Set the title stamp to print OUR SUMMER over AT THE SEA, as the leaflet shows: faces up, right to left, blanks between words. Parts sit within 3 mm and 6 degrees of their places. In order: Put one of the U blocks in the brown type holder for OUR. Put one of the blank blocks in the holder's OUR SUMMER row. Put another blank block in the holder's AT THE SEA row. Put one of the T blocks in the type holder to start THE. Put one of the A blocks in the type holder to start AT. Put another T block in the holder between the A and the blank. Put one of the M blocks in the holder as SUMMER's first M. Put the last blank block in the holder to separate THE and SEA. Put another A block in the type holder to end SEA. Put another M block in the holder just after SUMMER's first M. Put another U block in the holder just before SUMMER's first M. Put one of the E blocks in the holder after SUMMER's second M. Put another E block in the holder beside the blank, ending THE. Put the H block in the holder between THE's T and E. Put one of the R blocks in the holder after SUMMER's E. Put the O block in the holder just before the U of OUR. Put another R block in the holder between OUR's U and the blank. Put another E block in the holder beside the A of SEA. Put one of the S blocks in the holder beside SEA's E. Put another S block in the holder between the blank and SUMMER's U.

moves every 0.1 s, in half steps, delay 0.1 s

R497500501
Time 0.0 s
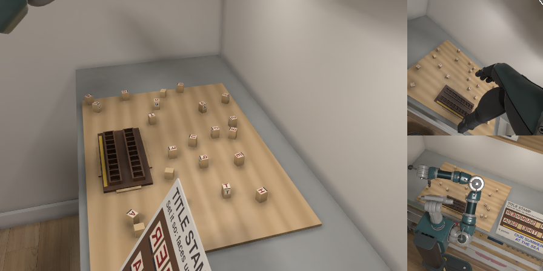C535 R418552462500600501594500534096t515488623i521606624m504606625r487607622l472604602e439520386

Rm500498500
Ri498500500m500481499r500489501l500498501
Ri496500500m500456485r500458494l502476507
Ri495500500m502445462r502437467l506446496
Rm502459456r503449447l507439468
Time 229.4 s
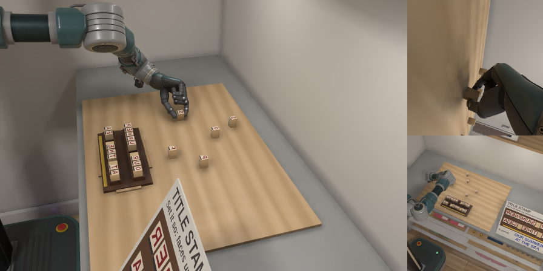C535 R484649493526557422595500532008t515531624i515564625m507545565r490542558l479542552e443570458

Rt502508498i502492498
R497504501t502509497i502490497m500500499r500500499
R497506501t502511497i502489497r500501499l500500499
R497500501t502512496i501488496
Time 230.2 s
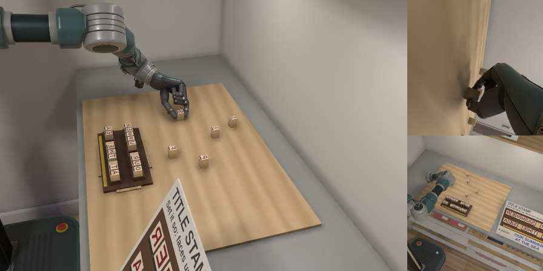C535 R485649493526557422595500532008t516532624i515564625m507545563r490543556l478542551e443570458

hold
Rt500510497
Rt500505499i501495499
Rt500499500i500501500
hold
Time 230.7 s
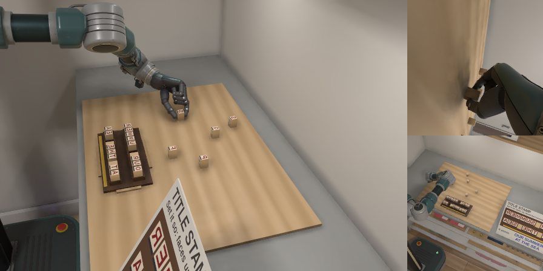C535 R485649493526557422595500532008t515531624i515564625m507545563r490543556l478542551e443570458

Rt501498500i500502500
Rt500498500i500502500
Rt500498500i500502500
Rt500497500m500499502r500499502l500499501
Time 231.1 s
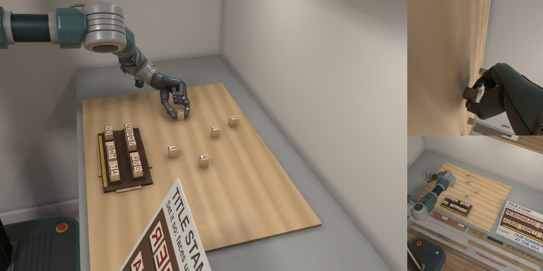C535 R485649493526557422595500532012t516529624i515567625m507545563r490543556l478542551e443570458

Rt500499500i500499500m500499506r500498503l500499504
R497490501t500494500i500504500m500498507r500497504l500499503
R497474501t499495500m500499507r500499505l501499505
R497464501502500501500i500504500m499500505l500500503
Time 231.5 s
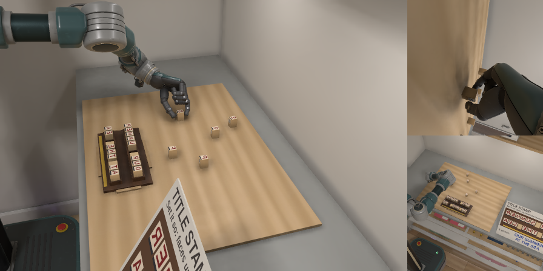C535 R485647493526557422595500532018t515524624i515570625m507543570r490540561l478540555e444568457

R497462501504500502500m499501504r500500504l500500503
R499460497510502503500r500500502l500500502
R498460495517502507500r500500502
R498468495527500510500r500500502
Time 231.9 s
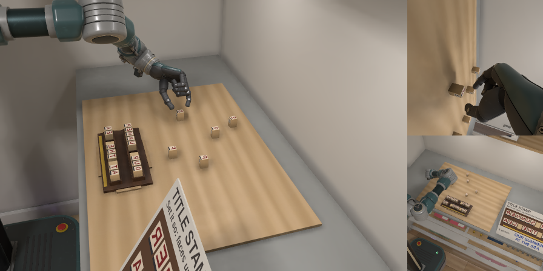C535 R485638493524564427595500531021t515522624i515572625m506543574r490541564l478540558e445561451

R500482496536500513500l501500501
R501496494536500513500
R501506494533500511500l501499501
R497514496523500508500
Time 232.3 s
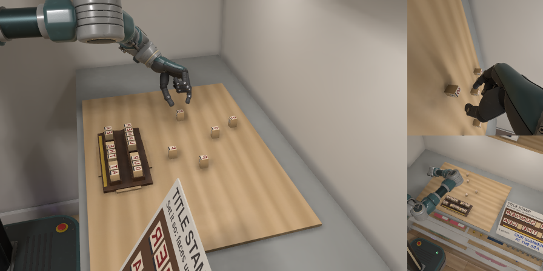C535 R485637492519580444595500532021t515522624i515572625m506543574r490541566l479540559e446558440

R496518498515500506500
R497516501510500503500
hold
R497500501500500500500
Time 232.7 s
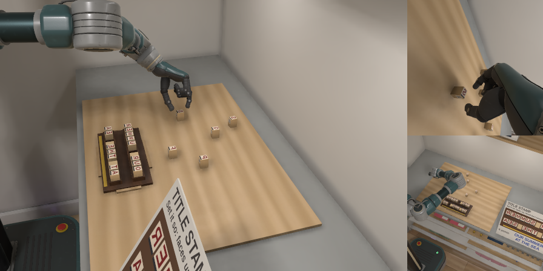C535 R485641492516587453595500532021t515522624i515572625m506543574r490540566l479539560e446560434

hold
hold
R498500504
R499500506
R498502508
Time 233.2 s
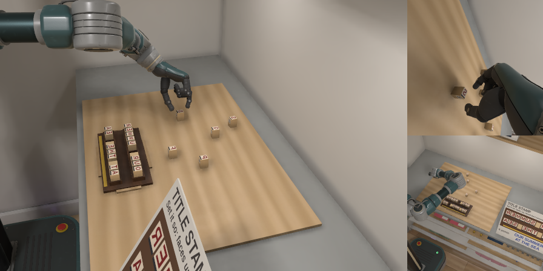C535 R485641493516587452595500532021t515522624i515572625m506543574r490540566l479539560e446560434

R498504508
R499510506
R498518504
R497520501t500504500i500495500
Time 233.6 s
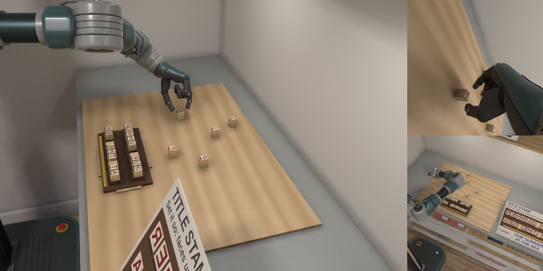C535 R485643494516587452595500532021t515522624i515572625m506543574r490540566l479539560e446562436

R497520501
R497516501t500504500
R497510501t500504500i500495500
Ri500495500
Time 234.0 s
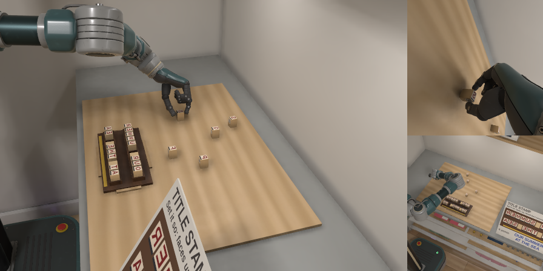C535 R485647494516586452595500532014t515527624i516567625m506543574r490540566l479539560e446564436

Rt500504500i500495500
Rt500504500i500495500
Rt500501500i500499500
Rt500504499i500494498r500500499
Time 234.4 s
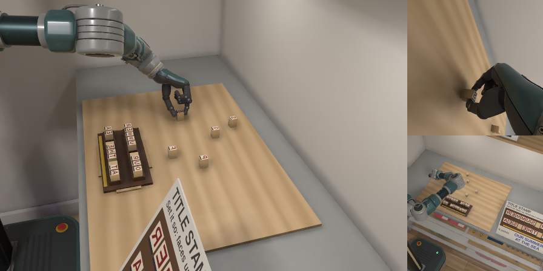C535 R485647494516587452595500532010t515529625i515563626m506543574r490540566l479539560e446564436

Rt501509497i502489496m500500497r500500497l500500498
Rt501514496i502486495
R497494501m500500497r500500497l501500497
R497484501t501514496m500500497r500500497
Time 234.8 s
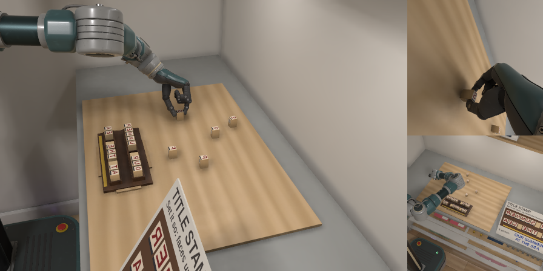C535 R485647494516587452595500532008t515529624i516561625m506544571r490540564l479539558e446564436

R499472502m500500497r500500497l501501497
R494460499500502500500m500500497r500500497
R488452493
R474448481m500500497r500501497l500500498
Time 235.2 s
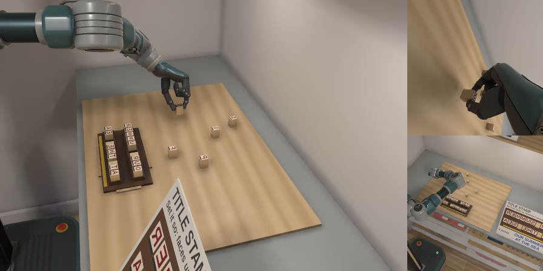C535 R484639493515587453595500531008t515530624i516561625m506544568r490540560l479540554e446559434

R456452467
R435460452498502499500
R418472438498504499500m500500497r499501498l500501498
R408484430
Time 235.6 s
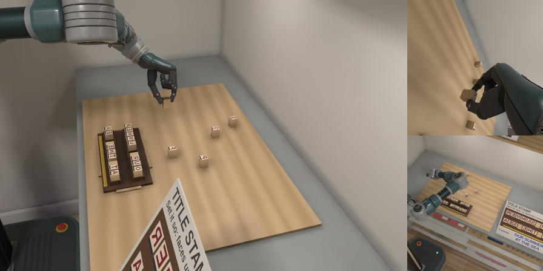C535 R471630483516586452595499530008t515530624i516561625m506544565r490541558l479540552e445553424

R407494427499504502500
R407498427m500501499r500501499l500501499
R406500429499504502500e487512448
R414508436
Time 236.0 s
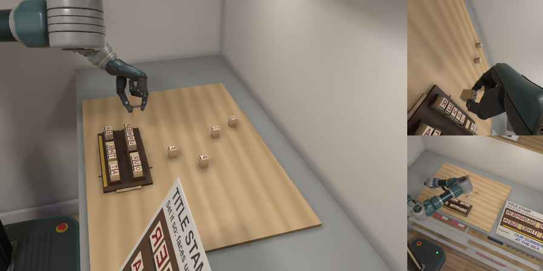C535 R451629467514587453596499528008t515530624i516561625m506545563r490542556l478542551e442553411

R426520444497504501500
R442528460
R461530475
R480524487
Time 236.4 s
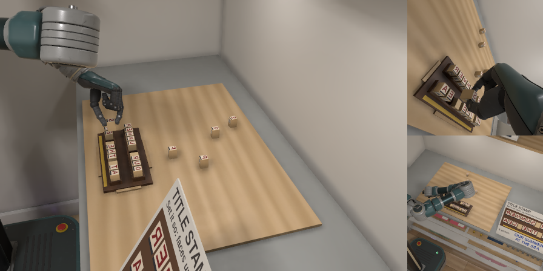C535 R439635458514586452596500527009t515530624i516561625m506545563r490542556l478542551e441558408

R491510495
hold
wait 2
R497500501
hold
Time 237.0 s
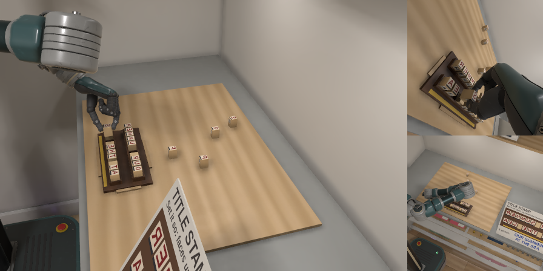C535 R438636457513586451596500527009t515530624i516561625m506545563r490542556l478542551e442559408

R499502502502502501500
R499506502
R499508502
R497510501
R497510501
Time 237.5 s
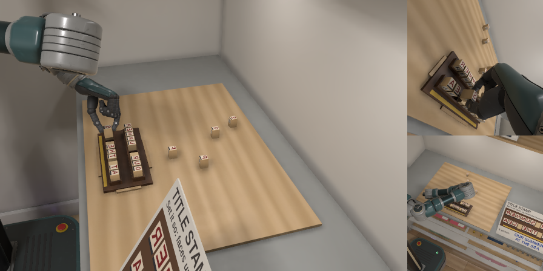C535 R438637457512587452597500526009t515530624i516561625m506545563r490542556l478542551e442560407

R497510501
R497512501
R496512503
R496510503
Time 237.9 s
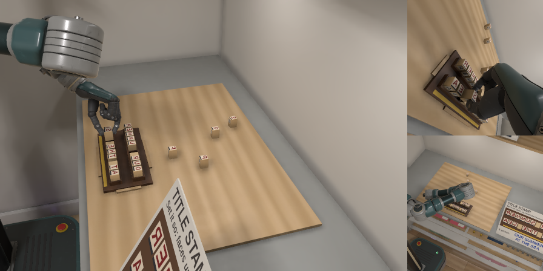C535 R438640457512587452597501526009t515530624i516561625m506545563r490542556l478542551e442562408

R499510502
R499510502
R497510501
R497510501
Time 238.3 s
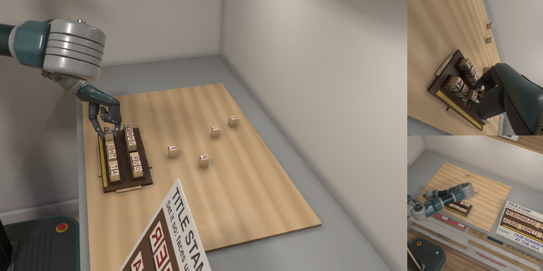C535 R438643457512587452597501526009t515530624i516561625m506545563r490542556l478542551e442563409

R497510501
R497510501
R497512501
R499508502
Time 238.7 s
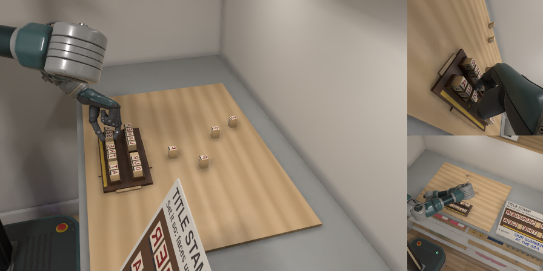C535 R438645457512587452597501526009t515530624i516561625m506545563r490542556l478542551e442565409

R499504502
R497498501
R497498501
hold
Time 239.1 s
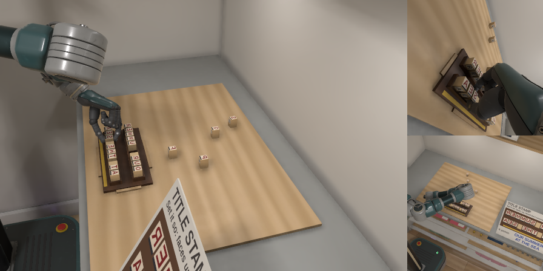C535 R438646457512587452597501526009t515530624i515562625m506545563r490542556l478542551e442565409

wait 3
Rt501507498i501494498
Rt501500500i500499500
R499500502t500499500i500501500
Rt500498500i500501500
Rt500498500i500502500
Rt500498500i500502500
Ri500502500
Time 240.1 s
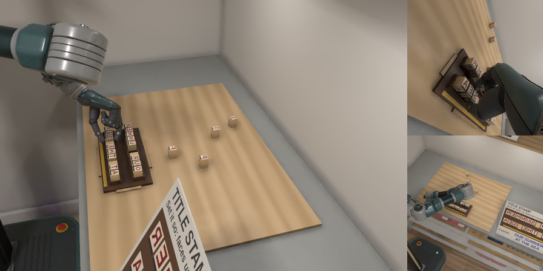C535 R438646457512587452597501526014t514526624i515565625m506545563r490542556l478542551e442565409

Ri500503500m500500502r500498503l500499501
R497490501t501496500i500506500m500499507r500498506l501498505
R497476501m500500507r500498506l500499504
R501466503502500501500r500500503l500499503
R509462505i500502500m500501503r500500502l501498503
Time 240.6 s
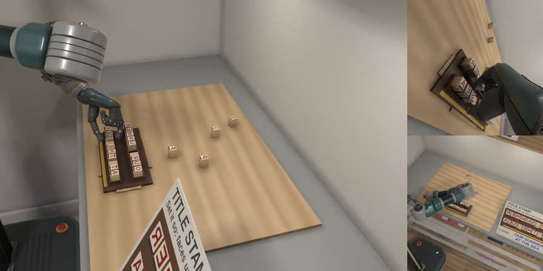C535 R438642457512587452597500526020t515523624i515570625m506544569r490540562l478540555e442562408

R528462511504498500500r500500502l501498503
R551462519508498502500m500500502
R577466526513496505500m500500502r500500502
R601474532518494505500r500500502l500501501
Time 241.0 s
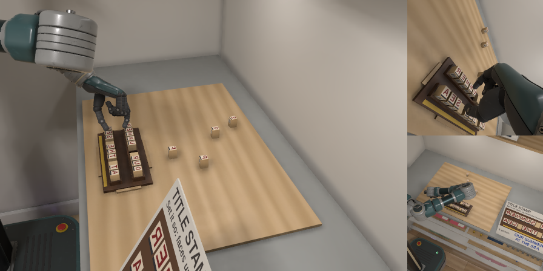C535 R447634460511589457596501527021t515522624i515572625m506545572r490540564l479538558e439555401

R615484535520494504500m500500501r500500502
R619492537520494504500m500499501l500501501
R618498538520494504500l500500501
R618500538520494506500m500499501
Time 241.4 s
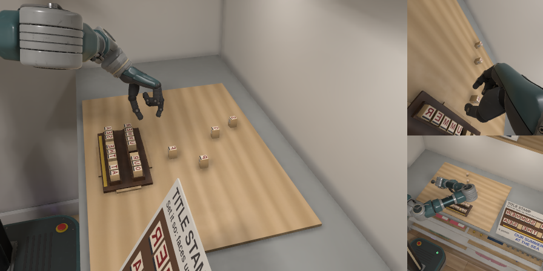C535 R468632467509594468595501531021t515522624i515572625m506544573r490540566l479539559e437553398

R618500538520494506500
R619498537522494505500e513506527
R619500537522494505500e518512539
R618498538520494506500
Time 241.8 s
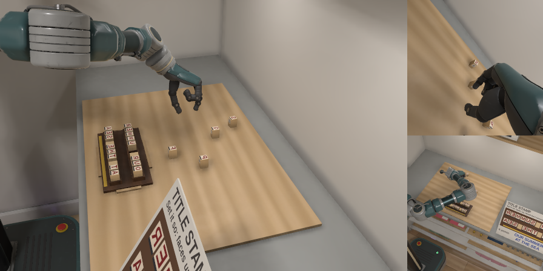C535 R495632475505598483594501535021t515522624i515572625m506543574r490540566l478539559e439554403

R608510535518494505500
R594526532516494504500
R569538524512496502500
R545544517509498500500
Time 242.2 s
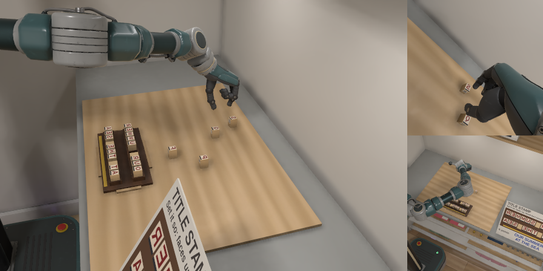C535 R521635483500600497592501540021t515522624i515572625m506543574r490540566l478539559e444563418

R523538508506498501500
R507520504
R498506504501500498500
hold
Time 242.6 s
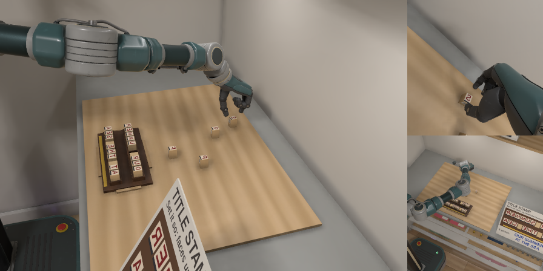C535 R526641484499600501591501541021t515522624i515572625m506543574r490540566l478539559e445567421

R495500502
hold
R496504498498502499500
R495512497
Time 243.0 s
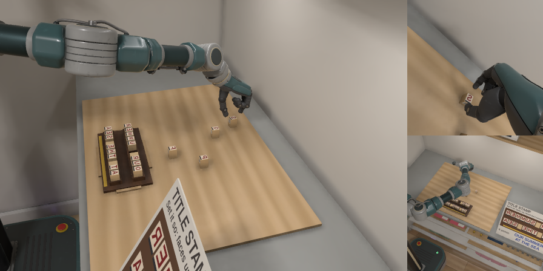C535 R525641485500600501591500541021t515522624i515572625m506543574r490540566l478539559e445567421

R493520496498502499500t500504500i500496500
R495524497
R496518500
R497510501t500503500i500496500
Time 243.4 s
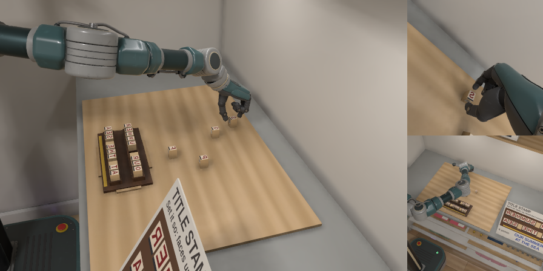C535 R525646484500600500592500539016t515525624i516569625m506543574r490540566l478539559e445570421

R497504501t499503500
Ri499496500
Rt500503500i500496500
Rt500503500i500496500
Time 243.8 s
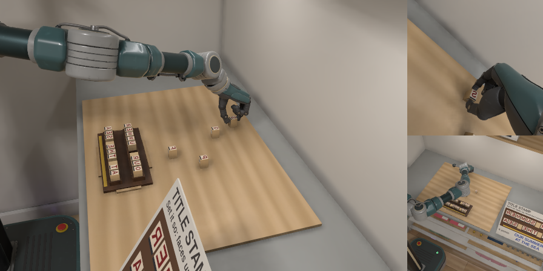C535 R525647484500600500592500539012t515528624i515566625m506543574r490540566l478539559e445570422

Rt500504500i500495500
Rt500502499i500497499
R497496501t501507498i501492497m500500498r500500498l501501498
R497494501t501513496i502487495m500500497r500500497
R497484501i502488496m500500497l501500497
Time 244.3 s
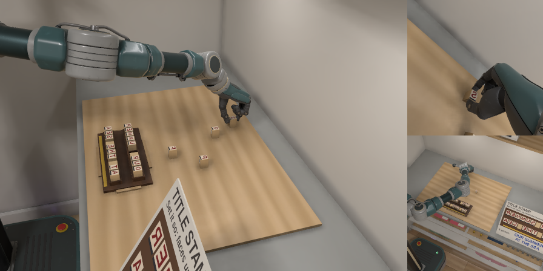C535 R525647484500600500592500539009t515529624i515563625m506543574r490540566l479539559e445570422

R497472501t502514496m500500497r500500497l500500498
R492460498m500500497r500500497l500500498
R484452496m500500497r500500497l500500498
R469446486500502500500t501513496m500500497r500500497l501501498
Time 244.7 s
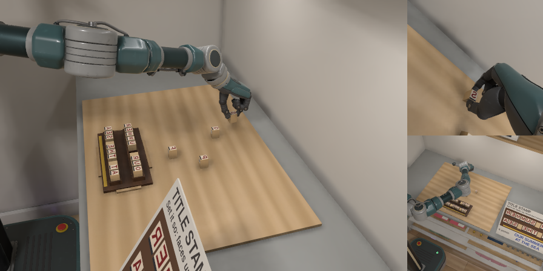C535 R525641484500600500592500539008t515530624i516562625m506544570r490540562l479540556e445567420

R447448472499504502500
R423454457499504502500m500500497r500501497l500501498
R402466445500504500500
R388480438500506500500m500500497l500500498e452476399
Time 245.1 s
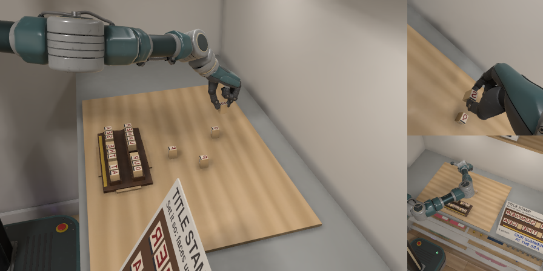C535 R514631478500600500593500537008t515530624i516562625m507544566r490540559l479540553e441559407

R385494436499506502500e449486409
R384500438499506502500m500501498r500501499l500501499
R384502438499506502500
R386500437499506502500
